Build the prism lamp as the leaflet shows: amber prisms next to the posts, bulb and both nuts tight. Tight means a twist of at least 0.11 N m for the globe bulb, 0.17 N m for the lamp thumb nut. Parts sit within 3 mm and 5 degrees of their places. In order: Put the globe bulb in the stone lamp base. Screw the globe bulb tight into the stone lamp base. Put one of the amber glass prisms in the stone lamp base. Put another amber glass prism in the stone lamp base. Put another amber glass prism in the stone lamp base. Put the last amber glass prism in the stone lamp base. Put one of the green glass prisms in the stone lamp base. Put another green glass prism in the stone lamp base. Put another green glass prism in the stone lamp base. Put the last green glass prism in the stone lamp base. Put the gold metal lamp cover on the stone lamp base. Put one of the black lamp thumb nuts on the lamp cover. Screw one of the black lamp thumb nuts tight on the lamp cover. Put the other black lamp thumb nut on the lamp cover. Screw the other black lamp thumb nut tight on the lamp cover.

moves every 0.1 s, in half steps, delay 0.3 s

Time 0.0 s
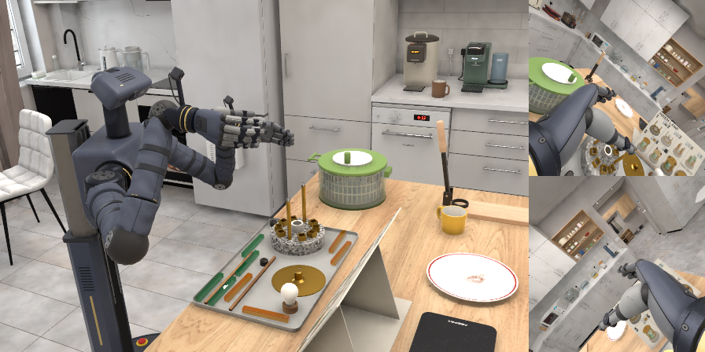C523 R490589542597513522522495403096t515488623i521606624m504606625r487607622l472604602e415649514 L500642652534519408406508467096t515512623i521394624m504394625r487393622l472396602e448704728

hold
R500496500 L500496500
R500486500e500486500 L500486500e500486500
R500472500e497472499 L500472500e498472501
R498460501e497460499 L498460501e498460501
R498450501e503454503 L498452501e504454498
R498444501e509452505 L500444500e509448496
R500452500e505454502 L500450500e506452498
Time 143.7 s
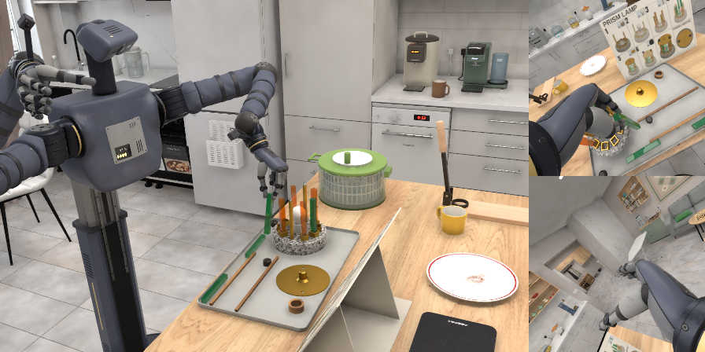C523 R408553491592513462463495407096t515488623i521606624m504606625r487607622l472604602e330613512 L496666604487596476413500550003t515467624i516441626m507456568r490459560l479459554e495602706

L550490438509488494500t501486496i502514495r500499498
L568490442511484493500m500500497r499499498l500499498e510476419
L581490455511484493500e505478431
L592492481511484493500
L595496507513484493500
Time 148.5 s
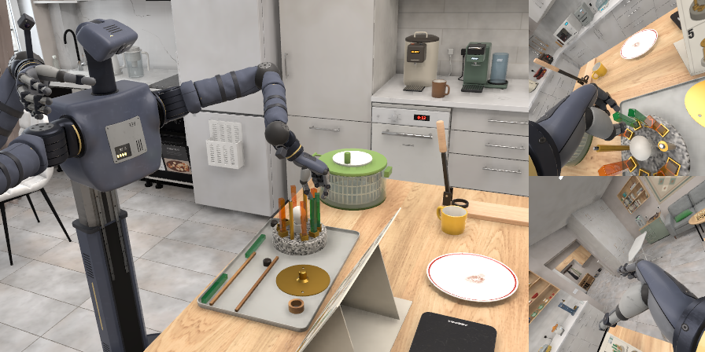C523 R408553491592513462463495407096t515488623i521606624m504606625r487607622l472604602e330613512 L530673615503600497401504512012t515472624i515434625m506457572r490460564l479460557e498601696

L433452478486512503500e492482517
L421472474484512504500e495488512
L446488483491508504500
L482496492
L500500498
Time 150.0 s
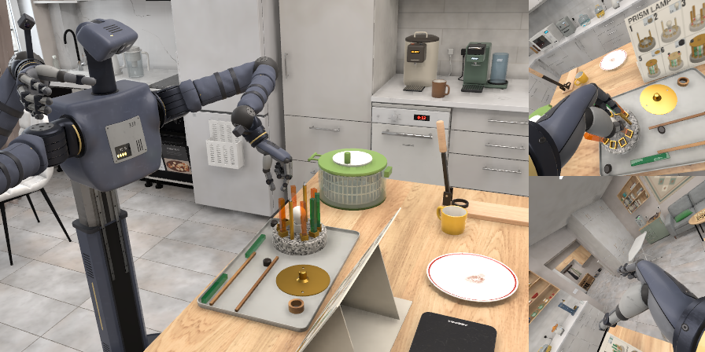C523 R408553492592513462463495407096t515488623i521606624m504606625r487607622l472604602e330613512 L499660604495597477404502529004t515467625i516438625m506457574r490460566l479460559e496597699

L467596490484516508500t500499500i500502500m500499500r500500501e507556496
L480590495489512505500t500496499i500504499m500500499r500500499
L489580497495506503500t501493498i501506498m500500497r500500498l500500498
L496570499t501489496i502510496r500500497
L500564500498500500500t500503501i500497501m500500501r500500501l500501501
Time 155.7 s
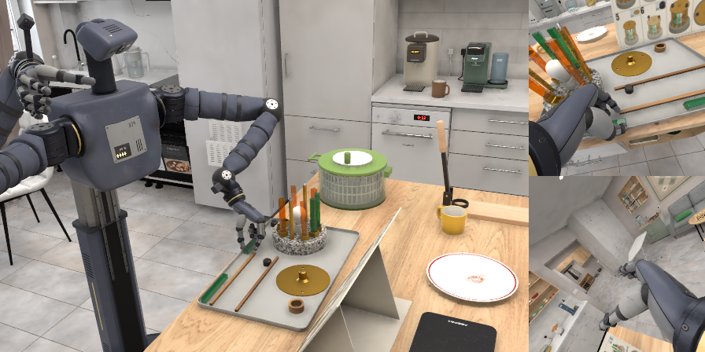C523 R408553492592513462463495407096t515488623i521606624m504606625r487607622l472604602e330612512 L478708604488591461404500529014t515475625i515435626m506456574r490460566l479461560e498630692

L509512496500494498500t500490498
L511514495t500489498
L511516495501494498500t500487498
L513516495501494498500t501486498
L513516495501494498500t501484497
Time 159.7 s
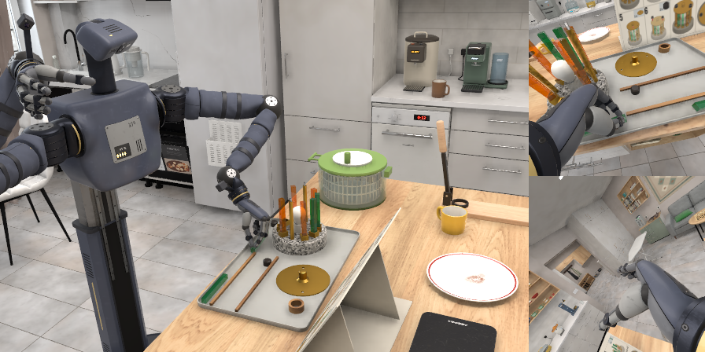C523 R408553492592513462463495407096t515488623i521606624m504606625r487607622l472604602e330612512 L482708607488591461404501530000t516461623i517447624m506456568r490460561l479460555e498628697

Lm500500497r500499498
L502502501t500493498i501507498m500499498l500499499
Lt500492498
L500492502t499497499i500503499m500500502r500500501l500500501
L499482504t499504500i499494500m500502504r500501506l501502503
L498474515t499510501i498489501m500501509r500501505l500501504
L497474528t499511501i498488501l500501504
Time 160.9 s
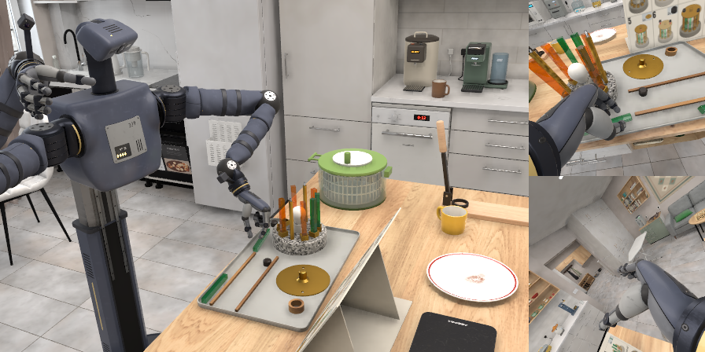C523 R408553492592513462463495407096t515488623i521606624m504606625r487607622l472604602e330613512 L482702612489591460404501527009t515470624i515436625m506457573r490460562l478461556e496625703

Ll501500501
Lr500500501l501500501
hold
Ll500500501
hold
L500502498
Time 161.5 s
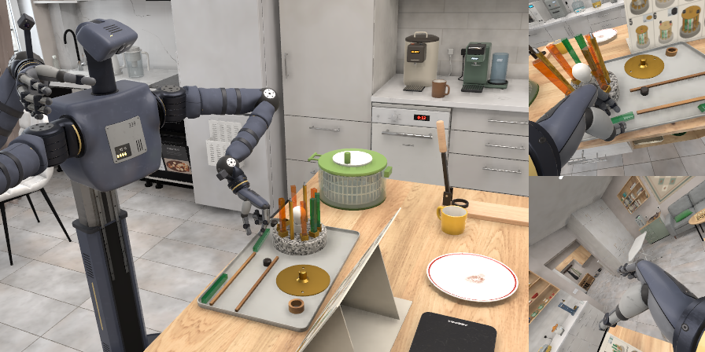C523 R408553492592513462463495407096t515488623i521606624m504606625r487607622l472604602e330613512 L482701614489591460404500527010t515472624i515436625m507457574r490460565l479461559e496624705

L502512485500502500500
L505524472502504500500
L505532472502504501500
L503532479500504502500
L501528487
L499522494
L498514499
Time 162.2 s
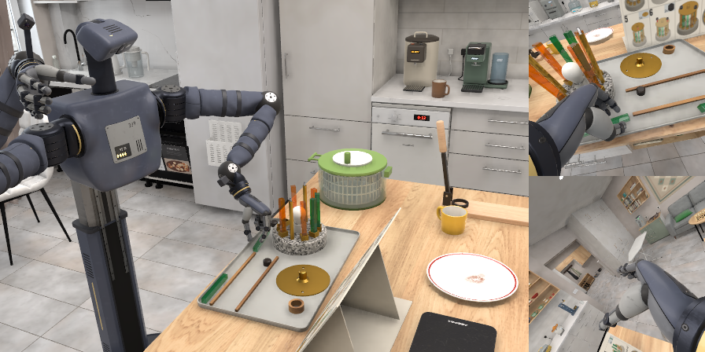C523 R408553491592513462463495407096t515488623i521606624m504606625r487607622l472604602e330613512 L483707609488592462404499530010t515472624i515436625m507457574r490460566l479461560e497627699

hold
hold
hold
Lt500496500i500504500
hold
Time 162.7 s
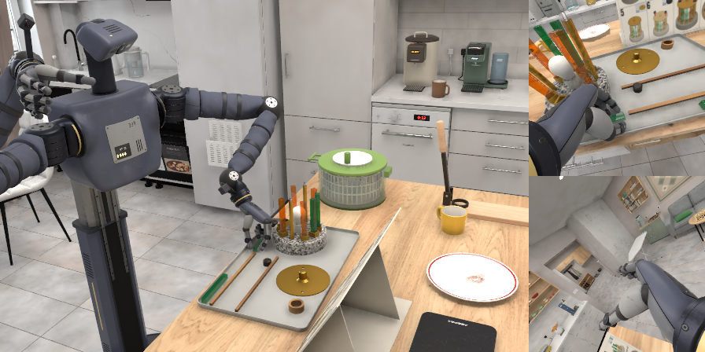C523 R408553492592513462463495407096t515488623i521606624m504606625r487607622l472604602e330613512 L483710608487591461405500530010t515471624i515436625m507457574r490460566l479461560e497630697

Li500504500
Lt500497500i501505500
Lt500497500
Lt500496500
Lt500497499i500503499m500500499l500500499
Lt500496499i500505498m500500497r500500497l500500497
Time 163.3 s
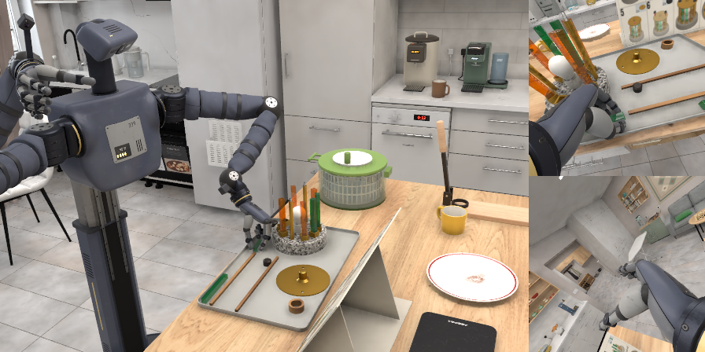C523 R408553492592513462463495407096t515488623i521606624m504606625r487607622l472604602e330613512 L483710608487591461405500530005t515468624i516440626m507457574r490460566l479461560e497630697

L500494498503500497500t500494498i501507498
L500480498509500496500t500494499m500500497e508480482
L499468496514500497500i500505499m500500497r499500497l501499498
L499460496517500496500t500495499i500505499m500500497
L499456496519500493500r500499498
L499456496521500493500l500500499
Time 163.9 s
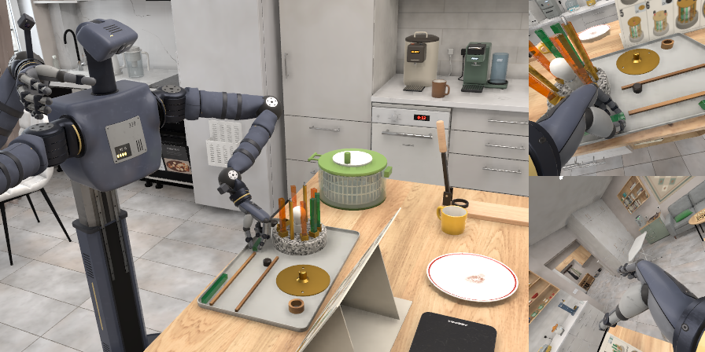C523 R408553492592513462463495407096t515488623i521606624m504606625r487607622l472604602e330613512 L483709608489593464405500530004t515468624i516442626m507456572r491460563l478461557e498628695

L499458496523500492500
L499458494525500494500e507462453
L497458495525502494500e506458451
L497460495525502492500
L497464497525500492500
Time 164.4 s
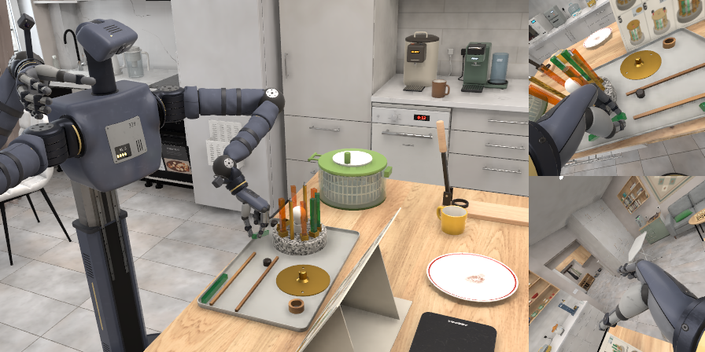C523 R408553492592513462463495407096t515488623i521606624m504606625r487607622l472604602e330613512 L483698607494598481405500530004t515468625i516442626m507456569r490459560l479460555e500620688

L499468496525500492500
L499474494523500492500
L499480494523500494500
L499484496523500494500
L499486496523500492500
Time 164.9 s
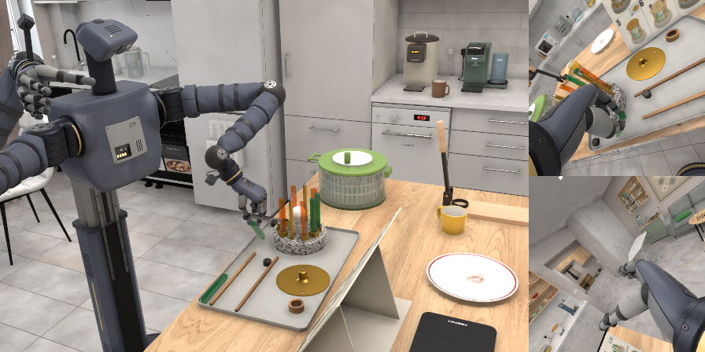C523 R408553491592513462463495407096t515488623i521606624m504606625r487607622l472604602e330613512 L483688607501600504405500531004t515468624i516442626m507456569r490459560l479460555e501611675

L499478496519500493500e493476463
L500458498513500495500t502495499e493466479
L500450500e495468497
L498456500504500499500e496476501
L500470500e499482504
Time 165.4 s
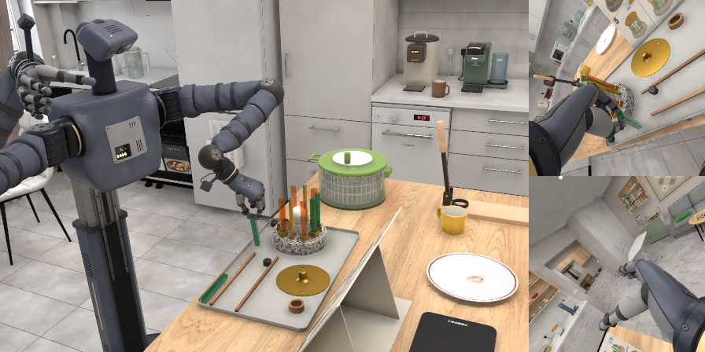C523 R408553491592513462463495407096t515488623i521606624m504606625r487607622l472604602e330613512 L482683607507597523405500531003t515467624i516442626m507456569r490459560l479460555e499606664

hold
hold
L500500500
hold
hold
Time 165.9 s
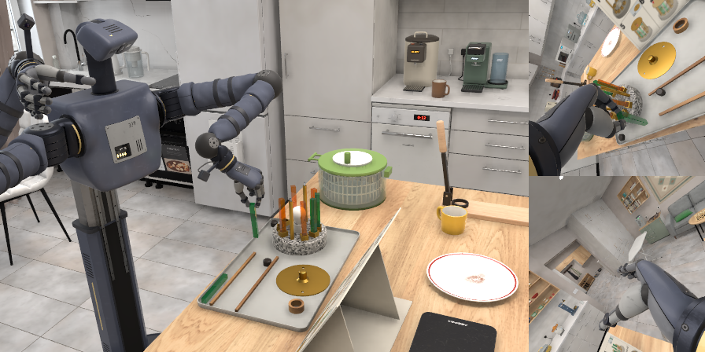C523 R408553492592513462463495407096t515488623i521606624m504606625r487607622l472604602e330613512 L483674607509596527405500531004t516468625i516442626m507456569r490459560l479460555e498600664

L505488519494498501500t499492497i501508497m500500499
L514476540490494501500t500490497i502509497m500500497r499499498l500499498
L534462560484490502500r499500497
L554456567478488502500m500500497r500499497l500499498
L573462554476486502500i501509497m500500497r500499498l500499498e492500632
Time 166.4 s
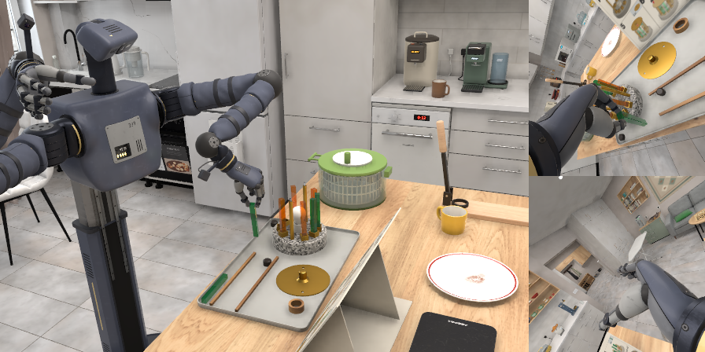C523 R408553491592513462463495407096t515488623i521606624m504606625r487607622l472604602e330613512 L483673608508596526405500530003t516468625i516442626m507456569r490459560l479460555e498600666

L582476531476486502500e485504603
L570488509482488501500
L549496498490494501500m500499499r500499499
L525498494496498499500
hold
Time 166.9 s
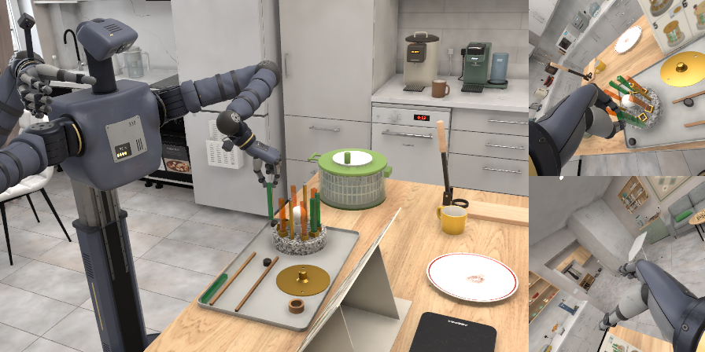C523 R408553492592513462463495407096t515488623i521606624m504606625r487607622l472604602e330612512 L498664621504600507402503519003t516467624i516442626m507456564r490458557l478458552e498599696

L498498500
hold
hold
hold
L492512500502496500500
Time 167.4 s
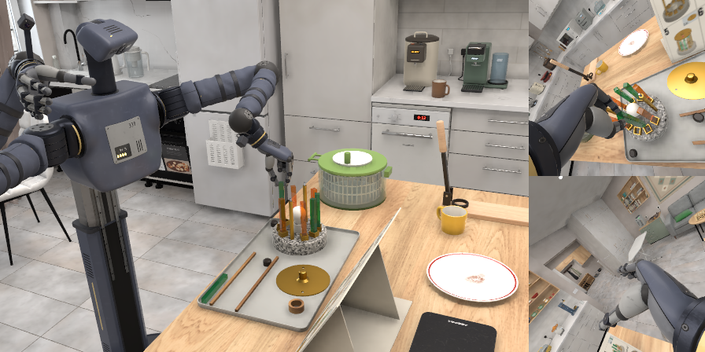C523 R408553491592513462463495407096t515488623i521606624m504606625r487607622l472604602e330613512 L505663620504600502401504516004t516467624i516442626m507455563r490457556l478458551e497600700

L484524504502490500500
L486526503502492500500
L494520501
L498516500
L498514500
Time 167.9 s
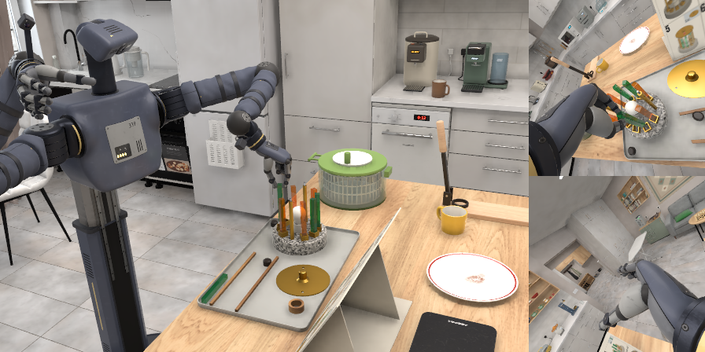C523 R408553492592513462463495407096t515488623i521606624m504606625r487607622l472604602e330613512 L503666620505600503401504512004t516467624i516442626m507455563r490457556l478458551e497601698

L500514500
L500516500
L500516500
L500516500
hold
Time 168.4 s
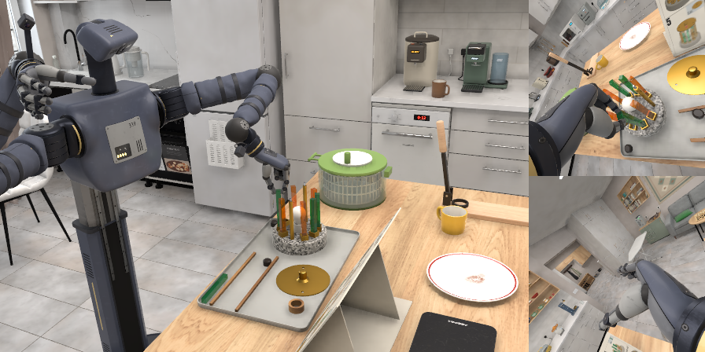C523 R408553492592513462463495407096t515488623i521606624m504606625r487607622l472604602e330613512 L502671620505600504401504511004t516467624i516442626m507455563r490457556l478458551e498603696

hold
L499502502
hold
hold
L500502500
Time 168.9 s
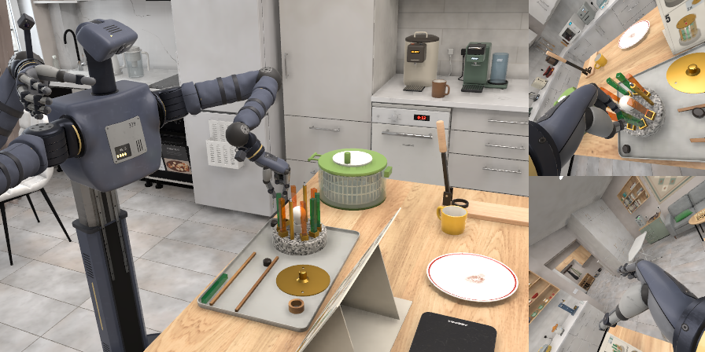C523 R408553492592513462463495407096t515488623i521606624m504606625r487607622l472604602e330613512 L502673620505600504401504511004t515467624i516442626m507455563r490457556l478458551e498605696

Lt501493498i501507498
Lt500498499i500502499
Lt500501500i500499500
Lt500502500i500498500
Lt500503500i500497500
Lt500504500i499496500
Lt500504500i499494500m500502503r500502503l501502502
Lt500501500i499496500m500501507r500501503l500501503
Lm500500506r500502506l501502505
Lm500500504l500501503
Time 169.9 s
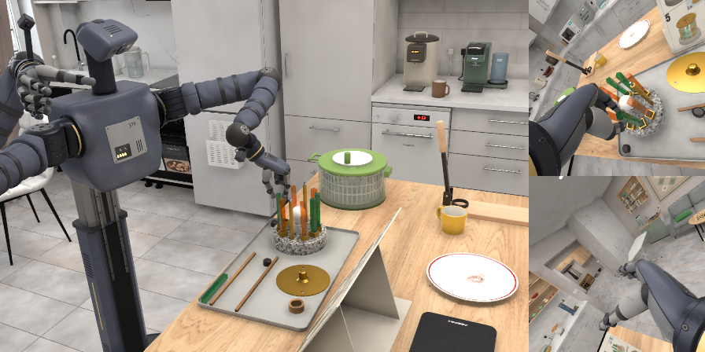C523 R408553491592513462463495407096t515488623i521606624m504606625r487607622l472604602e330613512 L502674620505600504401504511009t515471624i516439626m507455563r490457556l478458551e498605696

L500496500m499500502l500500502
L500480500m499500502r500500502l500500502
L497464497m499499503r500500502e497480497
L480460478500502500500m500500502r500500502e500472477
L460468456500506500500m500500502r500500502l500500502
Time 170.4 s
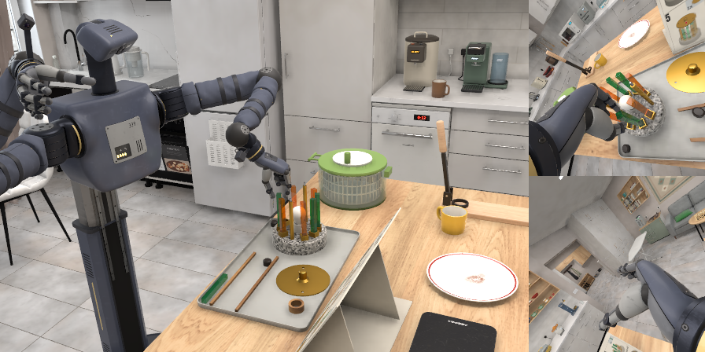C523 R408553491592513462463495407096t515488623i521606624m504606625r487607622l472604602e330613512 L502674620505600504401504511011t515472624i515434626m507457570r490459562l478460556e498605696

L445482438500510502500m500500502
L441494430499512502500m500500502r500501501
L462502454l501501501
L485502483
hold
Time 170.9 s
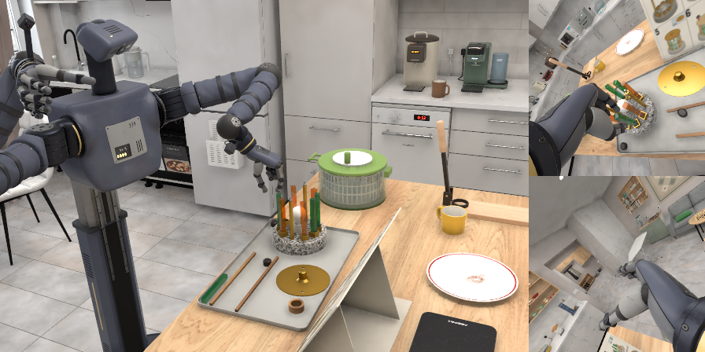C523 R408553492592513462463495407096t515488623i521606624m504606625r487607622l472604602e330613512 L495665612504600503401504515011t515472624i515434626m506457573r490459565l478460559e499600687

hold
hold
hold
L473510468500506502500t500496500i501507500e497494457
L447522437499512502500
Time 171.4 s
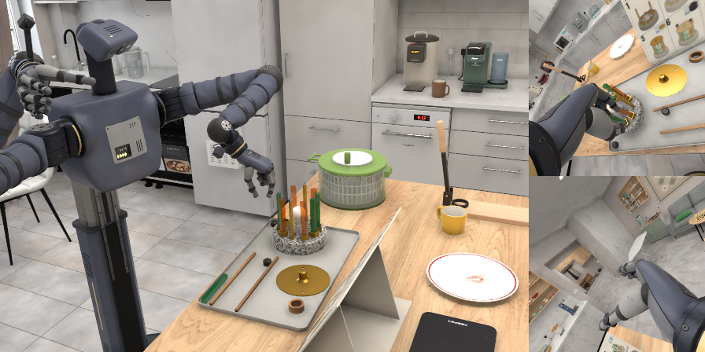C523 R408553492592513462463495407096t515488623i521606624m504606625r487607622l472604602e330613512 L490666607504600503402503518011t515472624i515434626m506457574r490460566l479461560e499600679

L436538427499514502500t500496500i501507499
L442552432499512502500t500496500i501504499
L447564439499512502500t500496500i500502500e488536420
L453572446499512502500t500496500e483540424
L454578450499512502500t500498499i500502499e483548434
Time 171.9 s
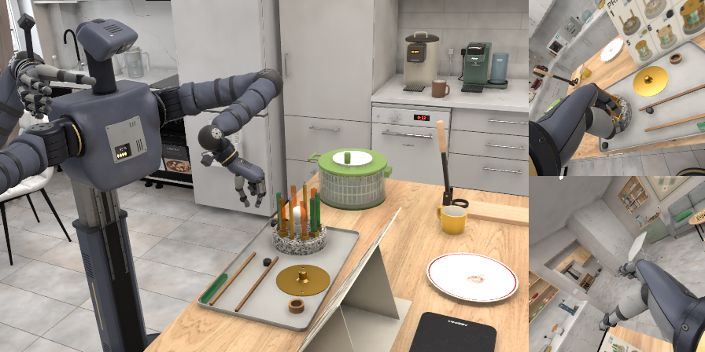C523 R408553492592513462463495407096t515488623i521606624m504606625r487607622l472604602e330613512 L481670596503600502403502525004t515468624i516441626m506457574r490460566l479461560e499601666

L455578452497512503500t500494498i501508497m500500498r500499498l500499498e478552437
L457572453496512501500t500499500i500502500m500499500r500499500l500499500
L462562456498510500500t500496499i500504499m500500499r500500499l500500499
L473548468499508502500t501495499i501505499m500500497r500500497l500500497
L482532480499506502500t500502501i500497501m500500501r500500501l500500501
